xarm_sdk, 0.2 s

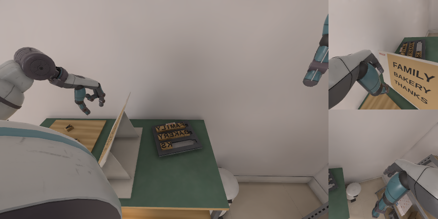R 597 75 1373, 0 0 -100, 100 0 0, 119, tips 21 -14 152, 30 130 154, 6 130 155. L 278 662 1109, 0 0 -100, -97 -26 0, 28, tips 21 -25 154, 22 -92 155, 8 -55 93. Base. Camera 154 64 1492, 53 60 -60, 75 -66 0
right.set_servo_cartesian([597.4, 75.2, 1373.5, 179.9, 0.1, 90.0])
right.set_gripper_position(850)
right.move_thumb(21.3, -13.6, 151.9)
right.move_index(29.9, 129.6, 153.6)
right.move_middle(5.7, 130.3, 154.5)
left.set_servo_cartesian([277.7, 662.4, 1108.7, -179.8, -0.2, -75.2])
left.set_gripper_position(202)
left.move_thumb(21.0, -24.5, 153.5)
left.move_index(22.0, -91.8, 154.9)
left.move_middle(8.4, -54.7, 92.9)
base.move(0.0, 0.0, 0.0)

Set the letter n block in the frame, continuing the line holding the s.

right.set_servo_cartesian([596.9, 75.9, 1373.6, 179.9, 0.2, 90.0])
right.move_thumb(21.2, -13.5, 151.9)
right.move_middle(5.7, 130.2, 154.5)
left.set_servo_cartesian([246.7, 698.0, 1058.7, -179.1, -0.2, -88.2])
left.move_thumb(21.2, -24.2, 153.5)
left.move_index(21.9, -91.9, 154.9)
left.move_middle(8.2, -54.3, 92.7)
base.move(0.0, 0.1, 0.0)
